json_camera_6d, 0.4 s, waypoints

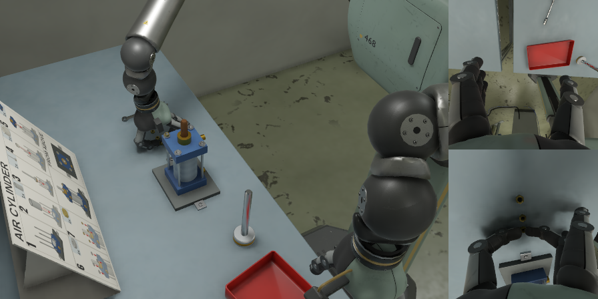R -168 -16 1388, 11 63 77, 87 -44 23, 4, tips 0 -11 128, 23 88 140, 0 10 131, -23 78 144. L 170 216 710, -3 69 72, -47 -65 60, 126, tips 0 76 145, 23 -74 147, 0 -74 147, -23 -74 147. Base. Camera 996, 4 -69 -72
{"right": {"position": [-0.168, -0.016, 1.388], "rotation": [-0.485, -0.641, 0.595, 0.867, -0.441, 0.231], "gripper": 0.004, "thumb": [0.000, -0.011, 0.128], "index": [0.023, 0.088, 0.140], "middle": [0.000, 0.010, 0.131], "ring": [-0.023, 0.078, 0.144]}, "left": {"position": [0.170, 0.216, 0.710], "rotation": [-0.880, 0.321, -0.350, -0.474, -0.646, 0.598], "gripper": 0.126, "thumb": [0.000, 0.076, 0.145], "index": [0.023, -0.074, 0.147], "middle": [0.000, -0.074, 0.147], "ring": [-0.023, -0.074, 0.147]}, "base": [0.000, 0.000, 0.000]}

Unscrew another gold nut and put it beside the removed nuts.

{"right": {"position": [-0.168, -0.017, 1.388], "rotation": [-0.486, -0.640, 0.595, 0.866, -0.442, 0.232], "gripper": 0.001, "thumb": [0.000, -0.007, 0.126], "index": [0.023, 0.088, 0.140], "middle": [0.000, 0.000, 0.126], "ring": [-0.023, 0.078, 0.145]}, "left": {"position": [0.170, 0.216, 0.711], "rotation": [-0.880, 0.320, -0.351, -0.474, -0.646, 0.598], "gripper": 0.126, "thumb": [0.000, 0.076, 0.145], "index": [0.023, -0.074, 0.147], "middle": [0.000, -0.074, 0.147], "ring": [-0.023, -0.074, 0.147]}, "base": [0.000, 0.000, 0.000]}
